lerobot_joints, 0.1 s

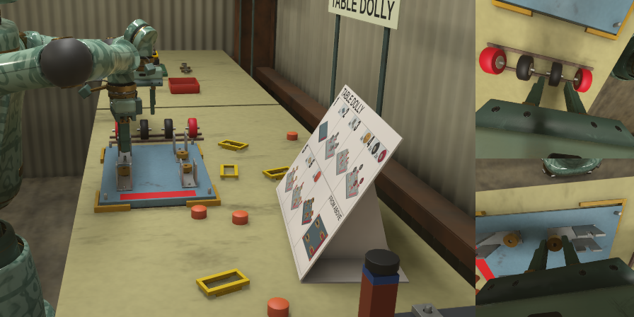R joints 124 45 -105 125 -110 97 -141, 439 -170 67, 0 0 -100, -14 99 0, 28. L joints 97 25 -71 105 138 -137 -140, 495 84 87, 0 0 -100, -100 0 0, 39. Torso joints 189. Base. Camera 458 -1515 495, 18 93 -33, 98 -19 2
{"right_j1.pos": 124.3, "right_j2.pos": 44.9, "right_j3.pos": -105.1, "right_j4.pos": 124.6, "right_j5.pos": -109.8, "right_j6.pos": 97.4, "right_j7.pos": -140.6, "right_grip.pos": 25, "left_j1.pos": 97.4, "left_j2.pos": 24.9, "left_j3.pos": -70.6, "left_j4.pos": 105.0, "left_j5.pos": 138.0, "left_j6.pos": -136.7, "left_j7.pos": -140.2, "left_grip.pos": 35, "t1.pos": 188.8, "forward.pos": 0.0, "left.pos": 0.0, "turn_left.pos": 0.0}

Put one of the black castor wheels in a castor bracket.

{"right_j1.pos": 124.3, "right_j2.pos": 44.9, "right_j3.pos": -105.1, "right_j4.pos": 124.6, "right_j5.pos": -109.8, "right_j6.pos": 97.4, "right_j7.pos": -140.6, "right_grip.pos": 0, "left_j1.pos": 96.8, "left_j2.pos": 24.9, "left_j3.pos": -70.5, "left_j4.pos": 105.0, "left_j5.pos": 137.3, "left_j6.pos": -136.6, "left_j7.pos": -140.5, "left_grip.pos": 35, "t1.pos": 188.9, "forward.pos": 0.0, "left.pos": 0.0, "turn_left.pos": 0.0}
